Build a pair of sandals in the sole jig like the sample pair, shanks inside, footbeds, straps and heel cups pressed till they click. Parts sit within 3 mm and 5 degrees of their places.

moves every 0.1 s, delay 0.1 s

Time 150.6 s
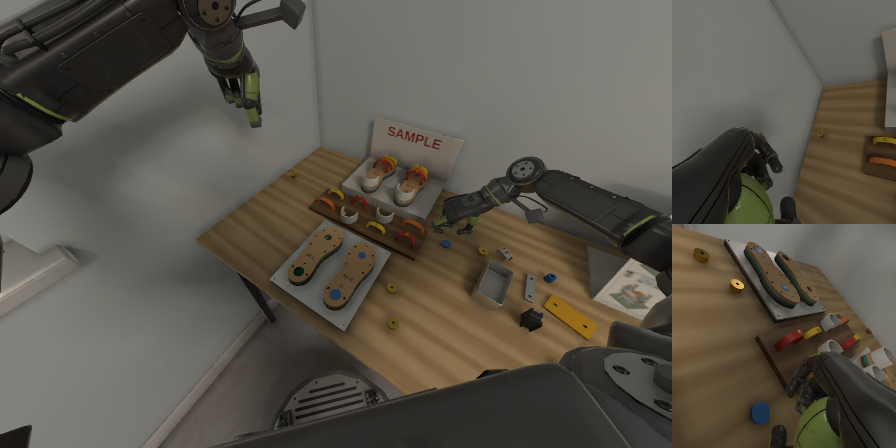C549 R580627351500600500400500507021t517521606i517572608m507544574r490540566l479539560e623566282 L461552365500600500520500402016t517475606i517431607m506456574r490460566l479461559e410530293 E489549

R500515496e499501502
R499507499
hold
hold
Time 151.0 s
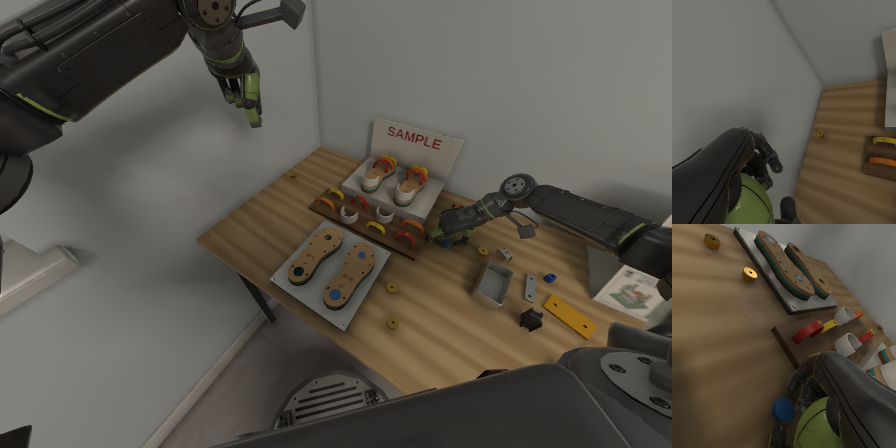C549 R580635349500600500400500507021t517521606i517572608m507544574r490540566l479539560e623567282 L461552365500600500520500402016t517475606i517431607m506456574r490460566l479461559e410530293 E489549

Rt501505500i501495500
hold
Rt500504500i500495500
Rt500502500i500495500
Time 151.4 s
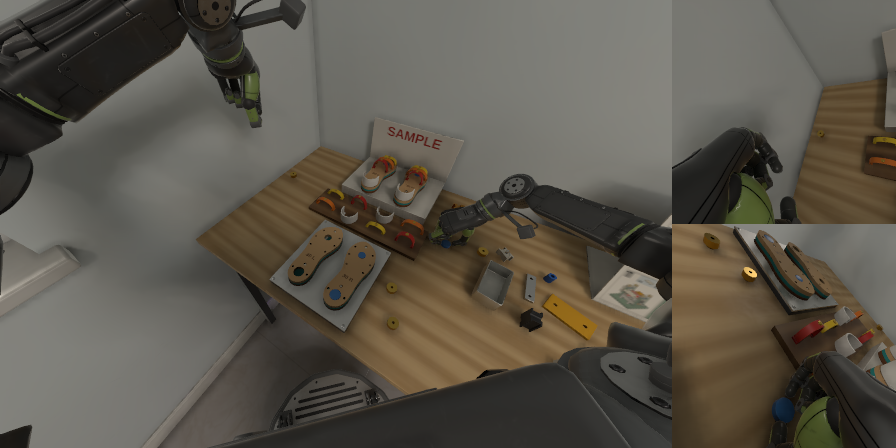C549 R580635349500600500400500507015t517525606i517568608m507544574r490540566l479539560e623567282 L461552365500600500520500402016t517475606i517431607m506456574r490460566l479461559e410530293 E489549

Ri501495500
Rt500502500i501495500
Ri500499500
Rt500501499i500498499l500500499
